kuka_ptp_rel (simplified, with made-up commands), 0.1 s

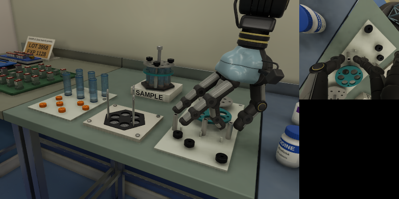R joints 81 88 30 81 115 -34 53, 396 -557 53, -3 7 -100, -35 93 8, 22, tips 0 -24 176, 30 125 157, 0 22 178, -30 125 157. Torso joints 955. Camera -119 -462 295, 91 18 -37, 21 -98 4

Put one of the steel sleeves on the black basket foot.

PTP_REL {A1 -0.05, A2 0.17, A3 -0.06, A4 -0.14, A5 -0.04, A6 0.07, A7 0.01}
GRIP(22.5)
